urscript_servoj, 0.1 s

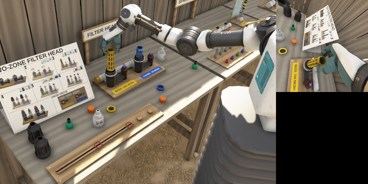R joints 53 28 49 38 -75 -36, 627 -457 232, -1 0 -100, 96 30 -1, 30, tips 16 23 124, 23 68 125, 7 68 125, -10 42 56, -22 42 51. Torso joints 460. Base. Camera 416 720 987, 4 -76 -65, -99 -10 6
servoj([0.9329, 0.4895, 0.8487, 0.6651, -1.3040, -0.6293])
rq_move(175)
set_thumb([0.016, 0.023, 0.124])
set_index([0.023, 0.068, 0.125])
set_middle([0.007, 0.068, 0.125])
set_ring([-0.010, 0.042, 0.056])
set_little([-0.022, 0.042, 0.051])
set_torso([0.460])
set_base([0.000, 0.000, 0.0000])

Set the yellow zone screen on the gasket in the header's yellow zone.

servoj([0.9412, 0.4893, 0.8202, 0.6668, -1.2883, -0.6459])
rq_move(215)
set_thumb([0.017, 0.040, 0.120])
set_index([0.022, 0.061, 0.123])
set_middle([0.006, 0.058, 0.122])
set_ring([-0.011, 0.042, 0.056])
set_little([-0.022, 0.042, 0.050])
